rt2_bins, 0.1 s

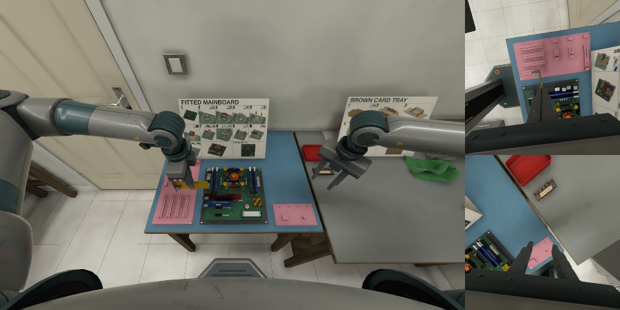R 435 -331 173, 0 0 -100, -71 -71 0, 50. L 431 155 177, 1 0 -100, 100 0 1, 1. Base. Head 0 52. Camera 130 -1 719, 61 0 -79, 0 -100 0

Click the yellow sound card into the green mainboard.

0 128 128 128 128 128 128 156 117 113 129 128 128 128 254 128 128 128 128 128
